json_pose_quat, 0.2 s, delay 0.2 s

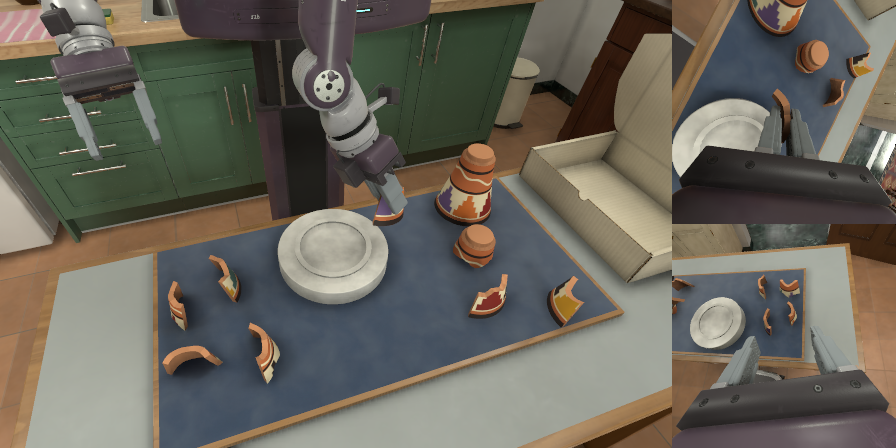R 305 -303 235, 69 22 -70, 30 -95 0, 70. L 400 73 141, 13 46 -88, 86 39 33, 13. Camera 824 -108 561, -68 15 -72, 20 98 1
{"right": {"position": [0.305, -0.303, 0.235], "rotation": [0.059, -0.910, -0.142, -0.386], "gripper": 0.070}, "left": {"position": [0.400, 0.073, 0.141], "rotation": [0.065, -0.499, -0.830, -0.240], "gripper": 0.013}}

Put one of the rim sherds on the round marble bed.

{"right": {"position": [0.305, -0.302, 0.235]}, "left": {"position": [0.406, 0.028, 0.135], "rotation": [0.026, -0.703, -0.646, -0.295], "gripper": 0.000}}
